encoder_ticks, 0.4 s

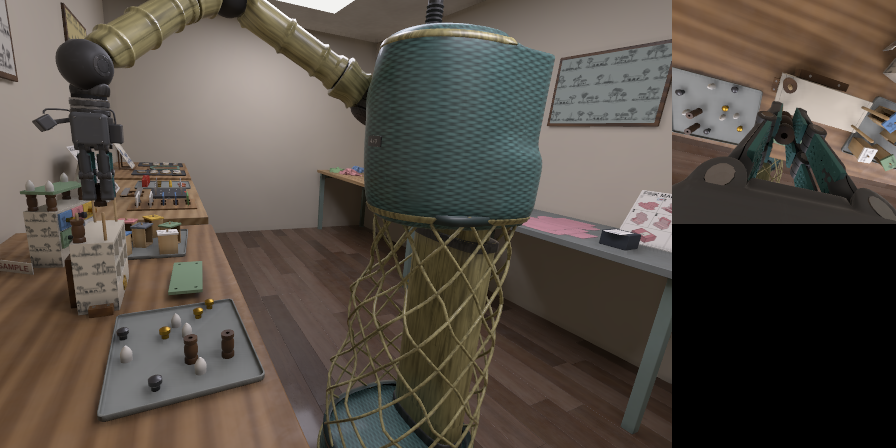R joints 122 11 37 86 -47 -55 48, 825 -26 259, 0 -1 -100, -3 -100 1, 16. Torso joints 805. Base. Camera 719 800 394, -45 -86 -25, -89 45 6
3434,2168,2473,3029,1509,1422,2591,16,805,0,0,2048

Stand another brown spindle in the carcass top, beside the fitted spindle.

3427,2161,2467,3033,1507,1437,2597,0,805,0,0,2048
